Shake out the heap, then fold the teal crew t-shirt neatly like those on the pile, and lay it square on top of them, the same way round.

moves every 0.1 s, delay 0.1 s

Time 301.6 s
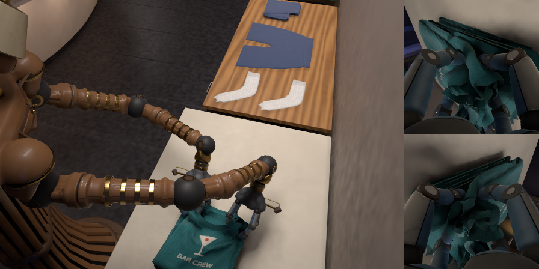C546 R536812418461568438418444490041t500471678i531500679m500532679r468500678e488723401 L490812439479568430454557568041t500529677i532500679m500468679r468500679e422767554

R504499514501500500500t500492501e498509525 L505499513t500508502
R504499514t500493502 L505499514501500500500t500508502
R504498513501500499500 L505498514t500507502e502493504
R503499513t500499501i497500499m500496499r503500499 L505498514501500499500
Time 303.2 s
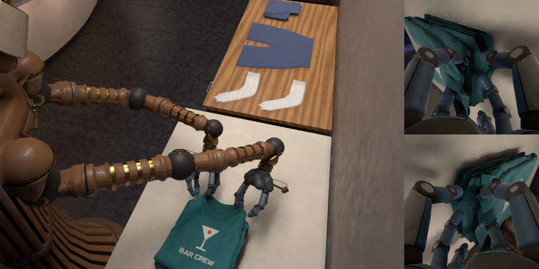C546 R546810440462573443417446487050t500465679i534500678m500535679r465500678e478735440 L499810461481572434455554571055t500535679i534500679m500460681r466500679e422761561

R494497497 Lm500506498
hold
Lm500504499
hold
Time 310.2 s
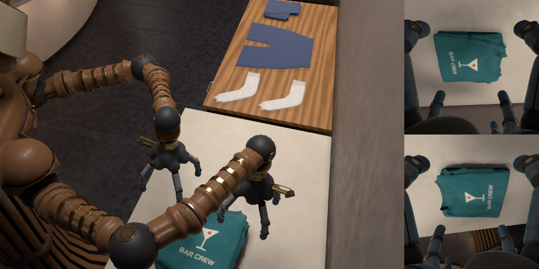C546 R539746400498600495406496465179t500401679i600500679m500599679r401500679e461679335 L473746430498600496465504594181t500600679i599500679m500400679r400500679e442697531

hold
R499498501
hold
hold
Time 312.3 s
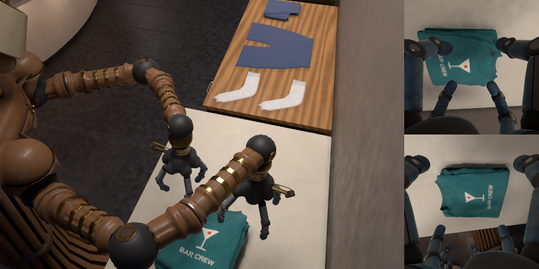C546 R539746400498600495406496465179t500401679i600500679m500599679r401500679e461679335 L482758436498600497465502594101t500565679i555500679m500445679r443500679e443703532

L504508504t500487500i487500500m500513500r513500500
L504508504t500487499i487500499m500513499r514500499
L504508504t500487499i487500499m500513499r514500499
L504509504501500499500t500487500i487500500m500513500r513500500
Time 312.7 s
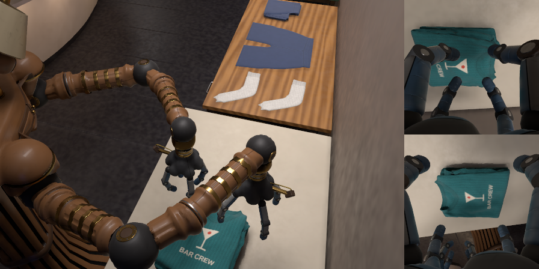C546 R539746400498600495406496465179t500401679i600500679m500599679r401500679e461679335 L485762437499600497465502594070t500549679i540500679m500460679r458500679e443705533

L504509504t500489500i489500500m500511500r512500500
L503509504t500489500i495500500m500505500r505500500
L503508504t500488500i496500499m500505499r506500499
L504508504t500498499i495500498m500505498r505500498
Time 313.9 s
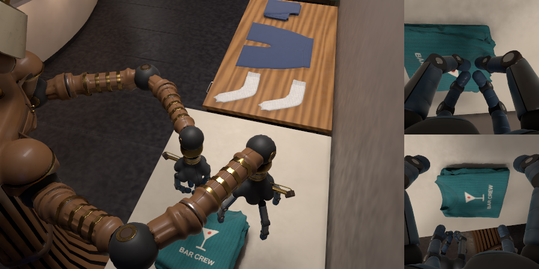C546 R539746400498600495406496465179t500401679i600500679m500599679r401500679e461679335 L492776441500600499465501594022t500523677i518500676m500482676r482500676e443711534

L502509504501500500500
L502509504t500505503
L502509503
L502509503500500499500
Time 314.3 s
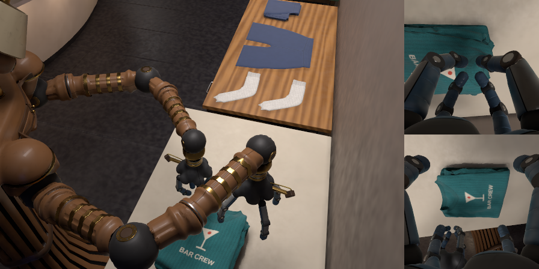C546 R539746400498600495406496465179t500401679i600500679m500599679r401500679e461679335 L493780443500600500465500594029t500524679i524500678m500477678r477500679e443714534

L502509503
L502510503
L502510503e500503499
L501510503
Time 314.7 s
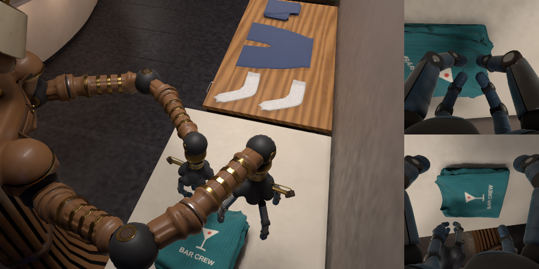C546 R539746400498600495406496465179t500401679i600500679m500599679r401500679e461679335 L495785444500600500465500594030t500525679i525500679m500475679r475500679e443717534

L501509503
L502509503
L502510503
L501510503
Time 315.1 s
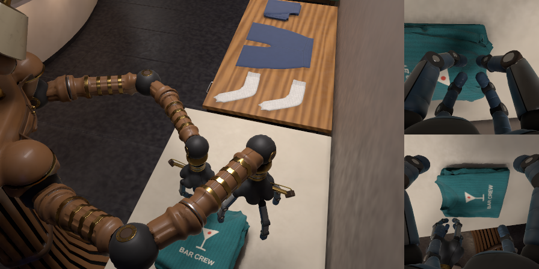C546 R539746400498600495406496465179t500401679i600500679m500599679r401500679e461680336 L496790445500600500465500594030t500525679i525500679m500475679r475500679e443718535

L501510503
L501510503
L501510502
L500510502
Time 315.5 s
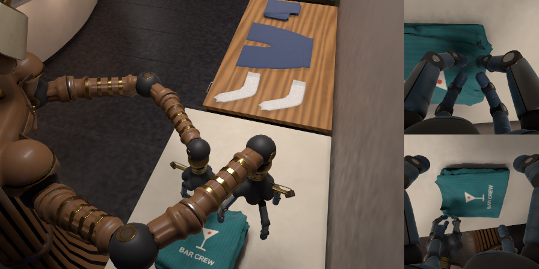C546 R539746400498600495406496465179t500401679i600500679m500599679r401500679e461680336 L498795446500600500465500594030t500525679i525500679m500475679r475500679e442721535

L500510502
L501508503
L500506502
L499503501
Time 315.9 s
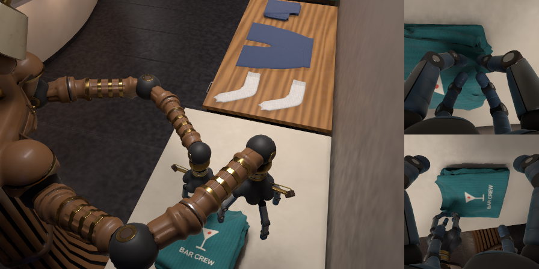C546 R539746400498600495406496465179t500401679i600500679m500599679r401500679e461680336 L498799447500600500465500594030t500525679i525500679m500475679r475500679e442724535

L499501501e500498498
hold
hold
hold
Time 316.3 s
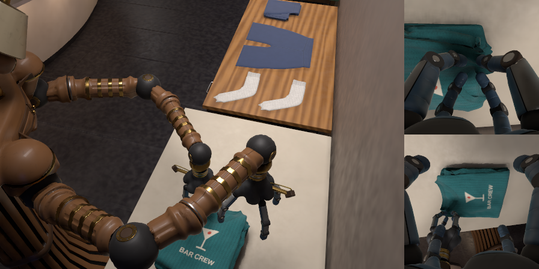C546 R539746400498600495406496465179t500401679i600500679m500599679r401500679e461679335 L499801447500600500465500594030t500525679i525500679m500475679r475500679e442724535

L499500501
L498502501
L498505500
L498506501
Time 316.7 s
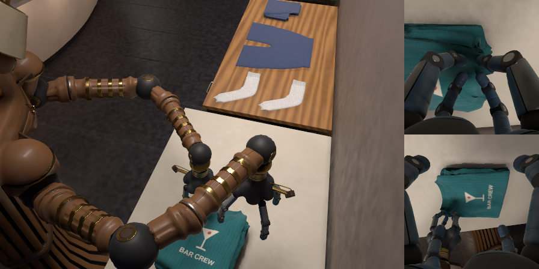C546 R539746400498600495406496465179t500401679i600500679m500599679r401500679e461680335 L499801447500600500465500594030t500525679i525500679m500475679r475500679e442724535

L497507501
L497507502
L497507502
L497506502
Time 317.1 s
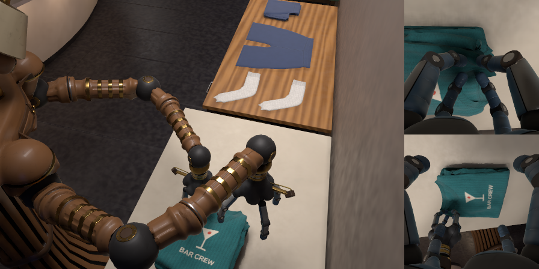C546 R539746400498600495406496465179t500401679i600500679m500599679r401500679e461680335 L498805447500600500465500594030t500525679i525500679m500475679r475500679e442726535

L497506503
L496507503
L494507503
L494506504
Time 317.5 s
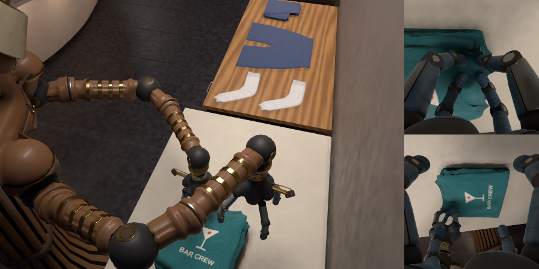C546 R539746400498600495406496465179t500401679i600500679m500599679r401500679e461680335 L497808448500600500465500594030t500525679i525500679m500475679r475500679e441728536

L494504505
L493503505
L493502505
L493501505
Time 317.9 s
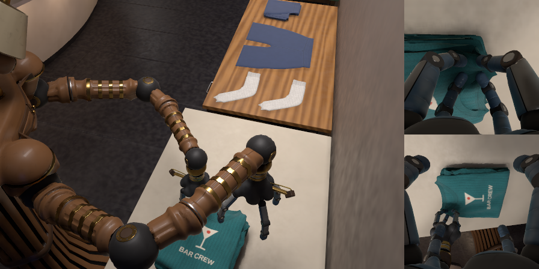C546 R539746400498600495406496465179t500401679i600500679m500599679r401500679e461680335 L495811450500600500465500594030t500525679i525500679m500475679r475500679e441730539

L494501504
L495500503
L497500502
hold
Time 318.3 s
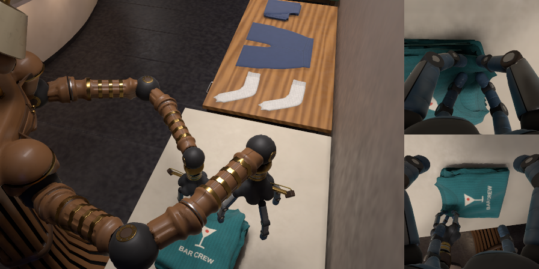C546 R539746400498600495406496465179t500401679i600500679m500599679r401500679e461680335 L493811451501600500465500594030t500525679i525500679m500475679r475500679e440731541

hold
Lm500501500
L499499501t500503500i503500500m500498500r497500500
L499495501t500508500i510501500m500491499r492500500e501496498
L498491501t500514500i518501500m500483499r486500500e502493497
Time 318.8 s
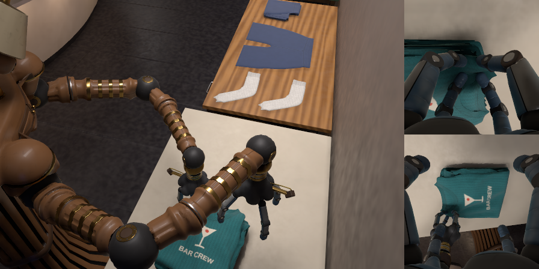C546 R539746400498600495406496465179t500401679i600500679m500599679r401500679e461680335 L493811451500600500465500594033t500526679i525500679m500474679r474500679e440731541

L498486501t500517500i525501499m500478499r483500500
L498481501t500518500i522500500m500481501r481500500
L498477500t500518500i517500500m500483501r481500500
L498475500t500518500i514500501m500484501r480500500
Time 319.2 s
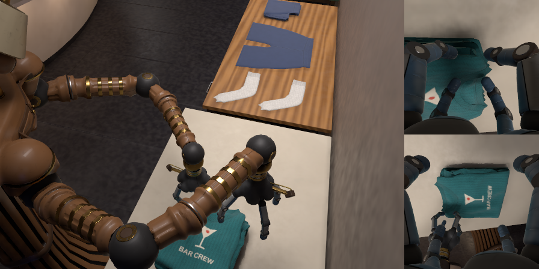C546 R539746400498600495406496465179t500401679i600500679m500599679r401500679e461679335 L493804452500600500465500594074t500546679i550500678m500453678r456500679e440727542

L496476499t500518500i515500501m500483500r481500500e502486498
L495477498t500515500i515500500m500484500r483500500
L493476497
L492476496
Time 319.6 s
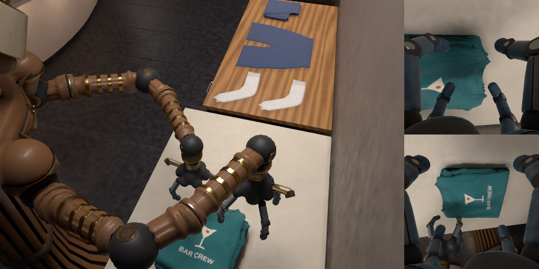C546 R539746400498600495406496465179t500401679i600500679m500599679r401500679e461680335 L491794451501600500465500594114t500567679i566500679m500434679r434500679e441721542

L491477495
L490477494
L490477494e502488494
L489478493e502488495
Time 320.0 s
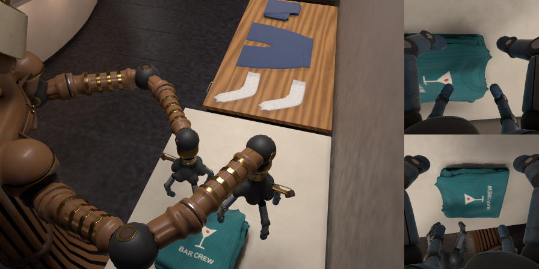C546 R539746400498600495406496465179t500401679i600500679m500599679r401500679e461680335 L488783448501600500465500594120t500569679i570500679m500431679r430500679e441716542

Re503503503 L489478493e502489494
L490478493e502489492
L491478493
L491478492499500501500
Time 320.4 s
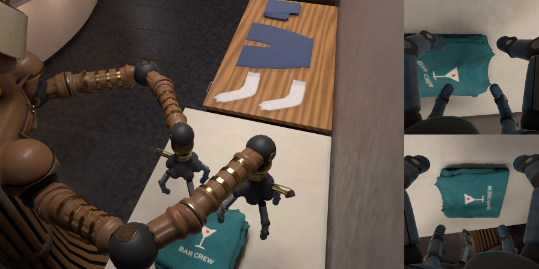C546 R539746400498600495406496465179t500401679i600500679m500599679r401500679e461680335 L484774445501600500465500594120t500569679i570500679m500431679r430500679e441710541

L491478492
L491479492499500501500
L491479492
L491479491499500500500e501489492
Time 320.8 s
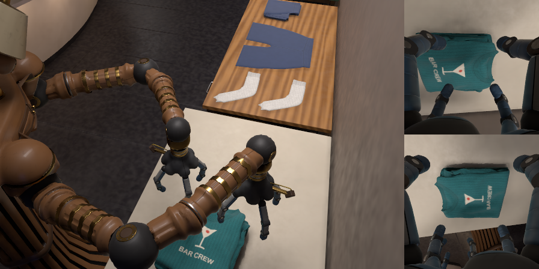C546 R539746400498600495406496465179t500401679i600500679m500599679r401500679e461679335 L480764441500600499465501594120t500569679i570500679m500431679r430500679e442707538

L491479490
L491479490499500501500
L490480489498500501500
L491481489
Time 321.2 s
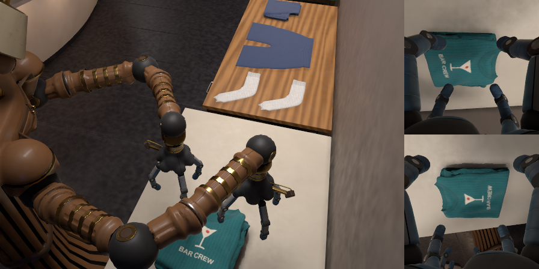C546 R539746400498600495406496465179t500401679i600500679m500599679r401500679e461679336 L477755436499600497465502594120t500569679i570500679m500431679r430500679e442702535

L491481490
L491483490499500501500e501491489
L493487492
L495491496
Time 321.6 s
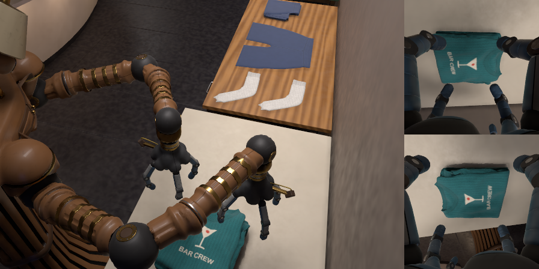C546 R539746400498600495406496465179t500401679i600500679m500599679r401500679e461679336 L473748431498600496465503594120t500569679i570500679m500431679r430500679e442698532

L497496499
hold
hold
hold
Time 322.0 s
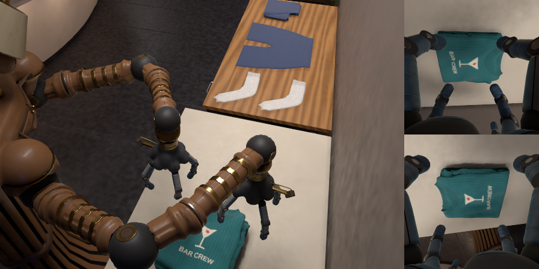C546 R539746400498600495406496465179t500401679i600500679m500599679r401500679e461679336 L473746430498600496465503594120t500569679i570500679m500431679r430500679e442697531

hold
hold
hold
hold
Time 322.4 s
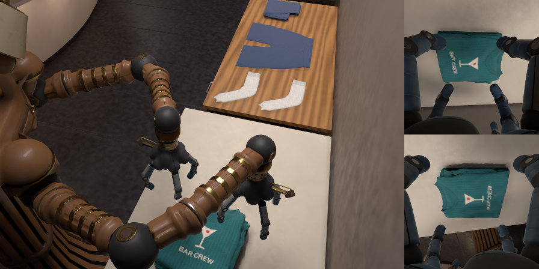C546 R539746400498600495406496465179t500401679i600500679m500599679r401500679e461679335 L473746430498600496465503594120t500569679i570500679m500431679r430500679e442697531

hold
hold
hold
hold
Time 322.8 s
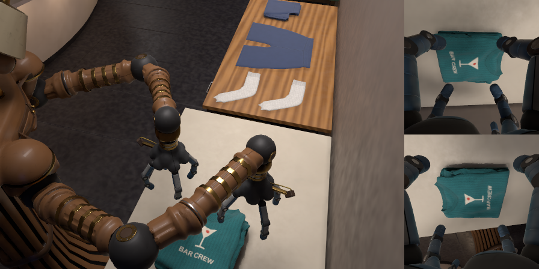C546 R539746400498600495406496465179t500401679i600500679m500599679r401500679e461679335 L473746430498600496465503594120t500569679i570500679m500431679r430500679e442697531

done
